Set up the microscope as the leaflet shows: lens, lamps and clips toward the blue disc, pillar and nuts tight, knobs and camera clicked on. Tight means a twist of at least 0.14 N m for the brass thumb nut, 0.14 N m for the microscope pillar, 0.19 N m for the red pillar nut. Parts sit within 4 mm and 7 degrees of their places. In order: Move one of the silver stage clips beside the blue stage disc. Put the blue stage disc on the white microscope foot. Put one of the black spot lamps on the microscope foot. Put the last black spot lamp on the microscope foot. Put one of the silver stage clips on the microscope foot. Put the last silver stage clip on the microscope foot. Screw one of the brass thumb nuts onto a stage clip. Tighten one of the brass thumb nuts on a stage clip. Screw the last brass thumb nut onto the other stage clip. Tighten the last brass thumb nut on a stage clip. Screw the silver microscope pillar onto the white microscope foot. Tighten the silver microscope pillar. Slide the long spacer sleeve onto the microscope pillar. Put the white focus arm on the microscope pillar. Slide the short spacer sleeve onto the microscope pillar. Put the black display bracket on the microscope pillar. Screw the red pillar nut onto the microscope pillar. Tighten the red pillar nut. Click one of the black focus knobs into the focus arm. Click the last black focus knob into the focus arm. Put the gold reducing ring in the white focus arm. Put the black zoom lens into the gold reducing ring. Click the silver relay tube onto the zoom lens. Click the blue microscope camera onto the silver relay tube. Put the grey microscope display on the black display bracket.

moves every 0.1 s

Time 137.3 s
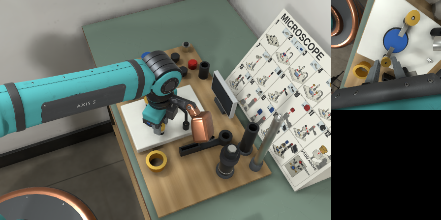C554 R497698379499600500547501588032

R499498499501434499500
R499498499501434499500
R499499499501433499500
R499499499501441500500
R499499499500462500500
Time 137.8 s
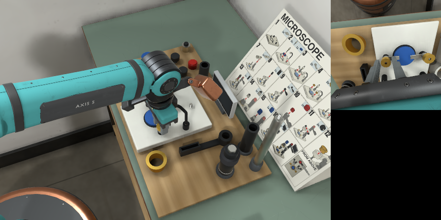C554 R497698379500600500446500584032

R499499499500484500485
R500499500500498500500
R500499500501512500500
R500499500501532500500
R500499500500552500500
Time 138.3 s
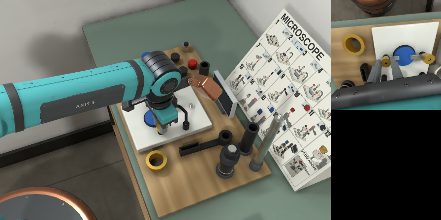C554 R497698379499600500458499591024

R500499499500564500490
R500499499500567500500
R500499499499568499500
R500499499499568500500
R500499499499568500500
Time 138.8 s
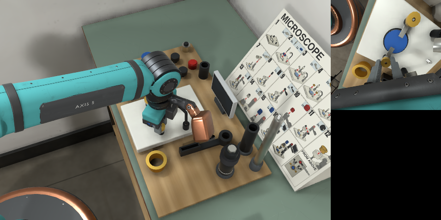C554 R497698379500600501554499584024

R500499499500568500500
R499499499499568500500
R499499499499568500500
R499499499500568501500
R499499499500567501500
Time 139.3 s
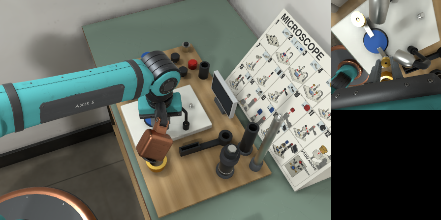C554 R497698379500600500600500498024

R499499498500567501500
R499499498500567501500
R499499499500553501500
R499499499500531501500
hold
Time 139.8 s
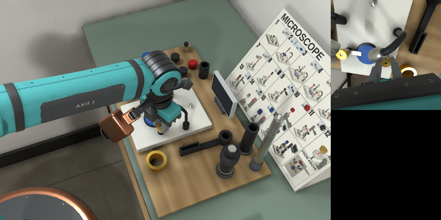C554 R497698379500600500570500429024

hold
hold
R499499499501500500510
R499499499500497500507
R499499499500491500500
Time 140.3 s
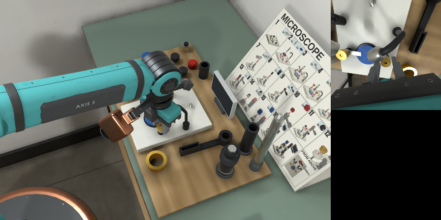C554 R497698379500600500571500430031

R499499499500473500500
R499499499500453500500
R499499499500440500500
R499498500500435500500
R499498500500434499500
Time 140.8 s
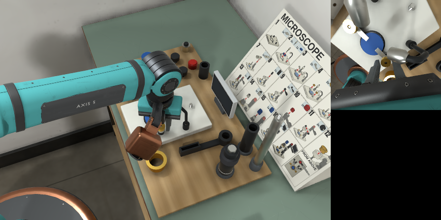C554 R497698379499600500599501487031

R499498499501433499500
R499499499501433499500
R499499499500433500500
R499499499500433499500
R499499499500433499500
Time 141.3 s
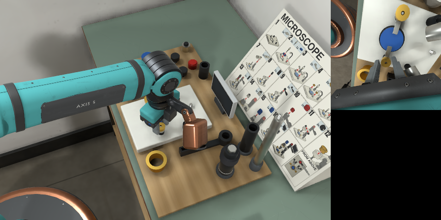C554 R497698379499600500556500583031

R499499499500434499500
R499499500500434500500
R500499500501434500500
R500499499501433500500
R499498499501442500500
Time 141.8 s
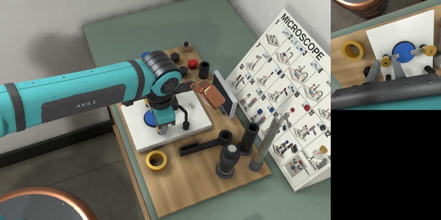C554 R497699379499600500469500595031

R499498499501462499500
R499499499501484500486
R499499499500498500500
R499499499500512500500
R499499499500532500500
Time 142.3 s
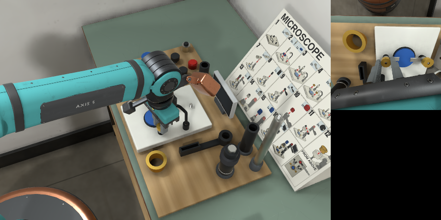C554 R497698379500600500446500584025

R500499499500552500500
R500499499500563500500
R500499499500567500490
R500499499500567500500
R500499499499567500500
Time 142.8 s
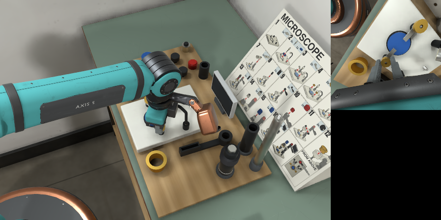C554 R497698379500600501536499593025

R500499499499567500500
R499499499499567500500
R499499499499567500500
R499499499499567500500
R499499499500567501500
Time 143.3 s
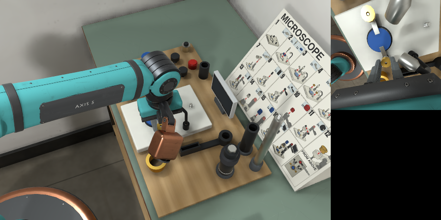C554 R497698379500600500598499518025

R499499499500567501500
R499499499500567501500
R499499499500567501500
R499499499500553501500
R499499499500531501500
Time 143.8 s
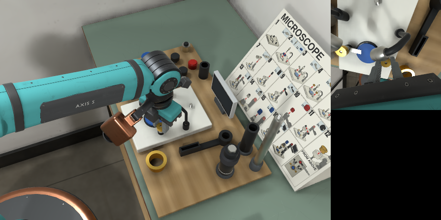C554 R497698379500600500573500432025

hold
hold
hold
R499499499501500500510
R499499499501497500506
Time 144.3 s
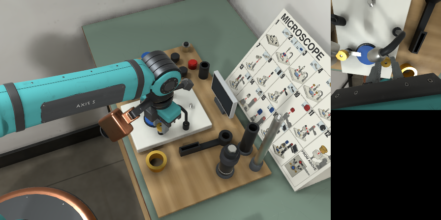C554 R497698379500600500570500428035

R499499499501491500500
R499499499500473500500
R499499499500453500500
R499499499500439500500
R499499499500434500500
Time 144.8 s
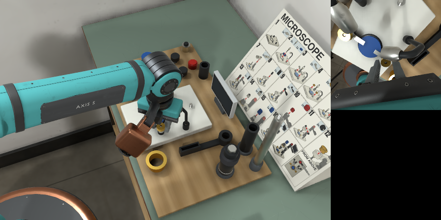C554 R497699379499600500597501477031

R499499500500434499500
R499498500500434499500
R499498500500434499500
R499498499500433499500
R499499499500433499500
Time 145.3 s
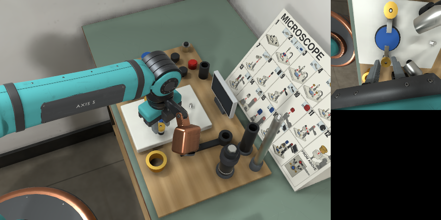C554 R497698379500600500571500570031

R499499499500433499500
R499499499500433500500
R499499499501434500500
R500499499501434500500
R500499499501434500500
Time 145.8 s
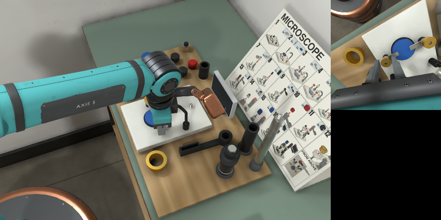C554 R497699379499600500479500598031

R499499499500442499500
R499499500500462499500
R499498500501483500486
R499499499501498500500
R500499499501512500500
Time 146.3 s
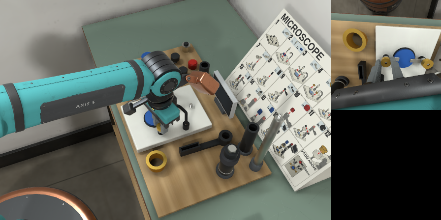C554 R497698379500600500440500580025

R499499499500533500500
R499499499500552500500
R499499499500563500500
R499499499500566500500
R499499499500567500500
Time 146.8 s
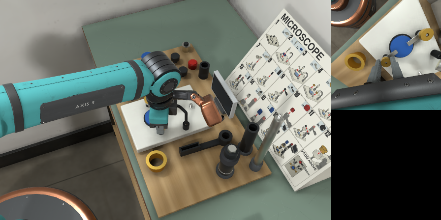C554 R497699379500600500517500599025

R499499499500567500500
R499499499500567500500
R499499499500567501500
R499499499500567501500
R499499499500567501500
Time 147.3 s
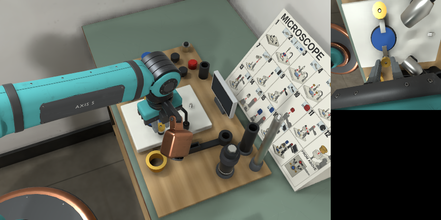C554 R497699379500600501593500538025

R499499499500567501500
R499499499500567501500
R499499499500567501500
R499499499500567501500
R499499499500553501500
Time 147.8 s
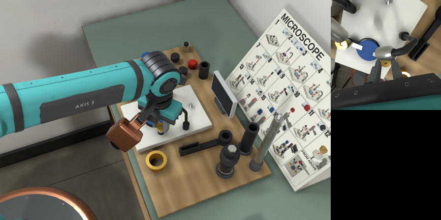C554 R497699379501600500581500442025

R499499499500531501500
hold
hold
hold
R499499499501500500510
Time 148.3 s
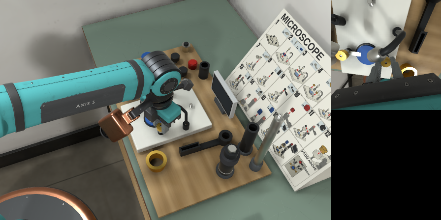C554 R497699379500600500570500428025

R499499499501497500506
R499499499500491500500
R499499499500473500500
R499499500500453500500
R499498500500440500500
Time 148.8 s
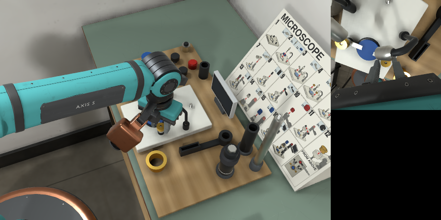C554 R497699379500600500591500458031

R499498499500435500500
R499499499500433499500
R499499499500433499500
R499499500500433499500
R499499500500434499500
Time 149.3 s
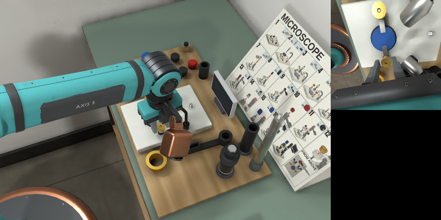C554 R497699379500600500584500555031

R500499499500434500500
R499498499500433500500
R499498499500433500500
R499499499501433499500
R499499499501434499500
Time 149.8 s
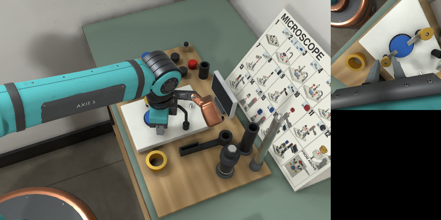C554 R497699379500600500498500600031

R499499499501434500500
R499499499501442500500
R500499499501462500500
R500499499501484500486
R499499500500498500500
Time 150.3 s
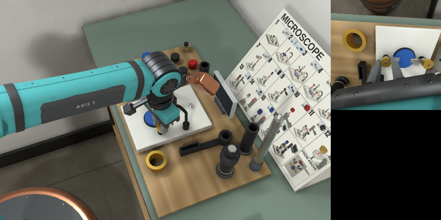C554 R497699379500600500440500580025

R499499500500512500500
R499499499500532500500
R499499499500552500500
R499499499500563500490
R500499499500566500500
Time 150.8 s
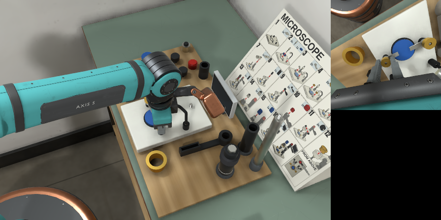C554 R497699379500600501497499600025

R500499499500567500500
R499499499500567500500
R499499499499567500500
R499499499499567500500
R499499499500567500500
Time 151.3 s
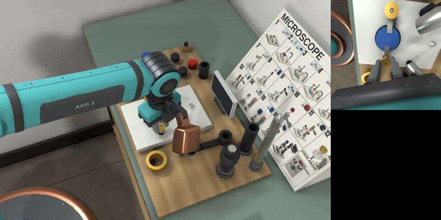C554 R497699379500600500583499556025

R499499499500567501500
R499499499500567501500
R499499499500567501500
R499499499500567501500
R499499499500567501500
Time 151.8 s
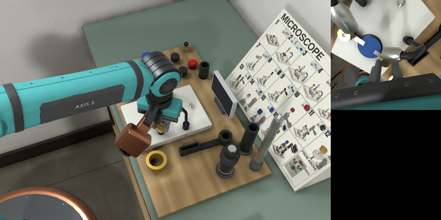C554 R497699379501600500591499459025

R499499499500553501500
R499499499500531501500
hold
hold
hold
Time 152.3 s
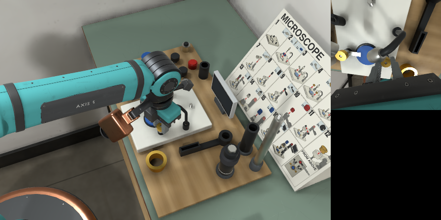C554 R497699379500600500570500428025

R499499499501500500510
R499499499501497500506
R499498499500491500500
R499498499500473500500
R499499499500453500500
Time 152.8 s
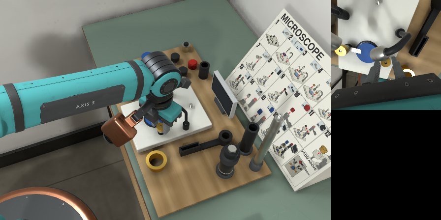C554 R497699379500600500582500443031

R499499499500440500500
R499499500500434500500
R499499500500433500500
R499499500500433499500
R499498499500434499500
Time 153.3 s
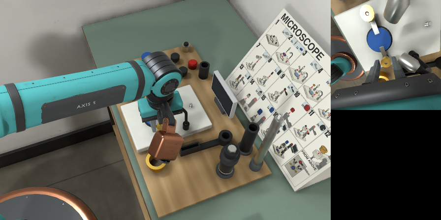C554 R497699379499600500593501537031

R499498499500434499500
R499498499500433499500
R500499499500433499500
R499499499501433500500
R499499499501434500500
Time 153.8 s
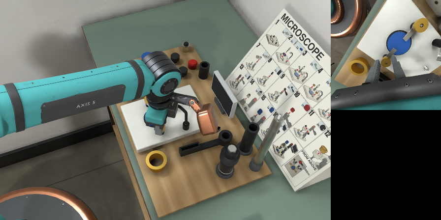C554 R497699379499600500518500598031

R499499500501434500500
R499499500501434499500
R499499499500442499500
R499499499500462499500
R500499499500483500486
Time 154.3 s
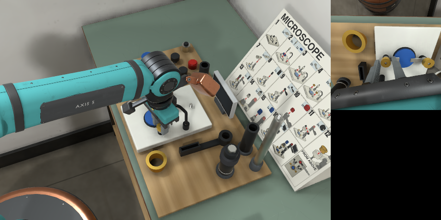C554 R497699379500600500441500580030

R500499499501498500500
R500499499501512500500
R499499499501533500500
R499499499500552500500
R499499499500564500490
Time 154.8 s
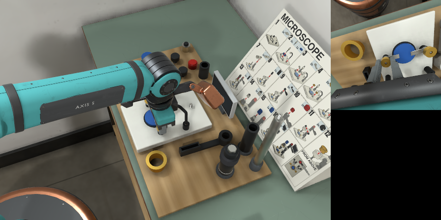C554 R497699379500600501477499597024

R500499499499567500500
R500499499500568500500
R500499499500568500500
R499499499500568500500
R499499499499568501500
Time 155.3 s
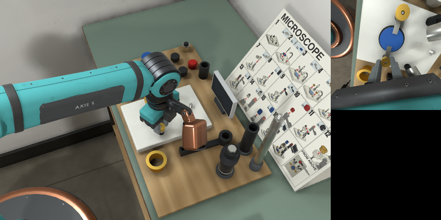C554 R497699379501600501571499570024

R499499499500568501500
R499499499500568501500
R499499499500568501500
R499499500500569501500
R499499500500569501500
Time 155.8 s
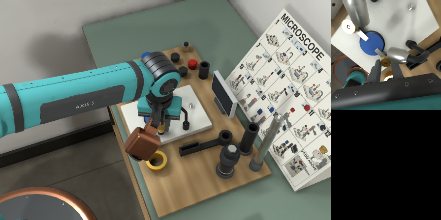C554 R497699379500600500597500476026

R499499500500561501490
R499499499500539500500
R499499499500518500500
hold
hold
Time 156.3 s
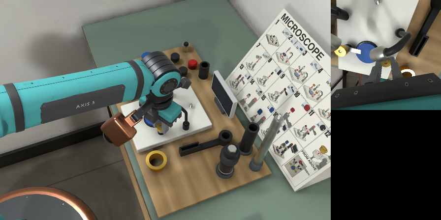C554 R497699379500600500577500436024

hold
R499499499501500500490
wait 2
R499499499500514500500
R500499499500521500500
R500499499500519500500
hold
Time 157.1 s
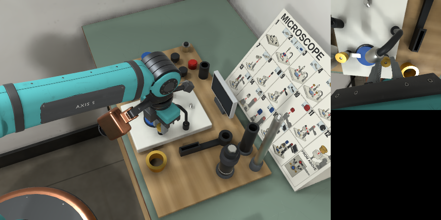C554 R497699379500600500565500424025

hold
hold
hold
R500499499500501500510
R500499499500501500507
hold
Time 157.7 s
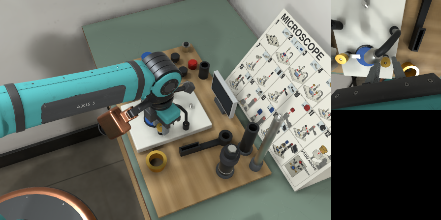C554 R498699379500600500563500423031

R499498499
R499498499501491500500
R499498499501474500500
R499499499500459500500
R499499500500451499500
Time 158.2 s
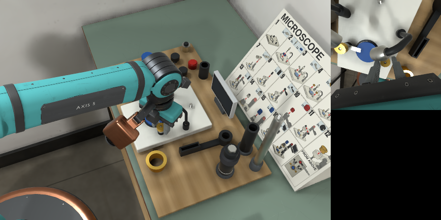C554 R497699379499600501584501446031

R499499500500458499500
R499499500500474500500
hold
hold
hold
hold
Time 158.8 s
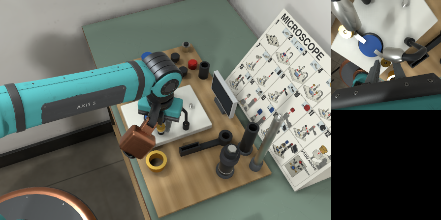C554 R497699379499600500597501475031

R499498499500500499485
hold
hold
hold
R500499499500508500500
R500499499500522500500
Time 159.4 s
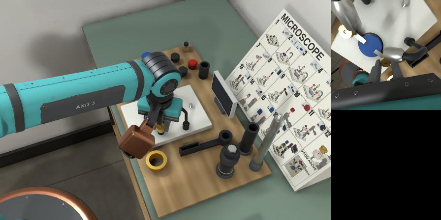C554 R497699379500600500596500473025

R500499499500527500500
R500499499500520500500
hold
hold
hold
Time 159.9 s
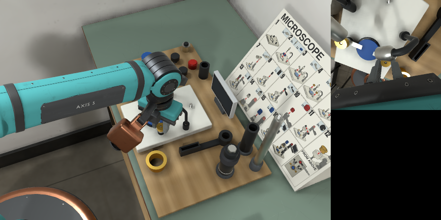C554 R497699379499600500587501451025

hold
R500499499500500500510
hold
hold
hold
R499492500500499499511
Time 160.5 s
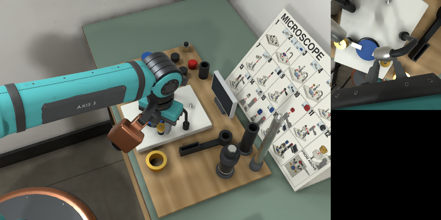C554 R498699379499600500587501450035

R499481500500496499500
R502465498501488500500
R508451495501478500500
R517444492500469500500
R527444488500462499500
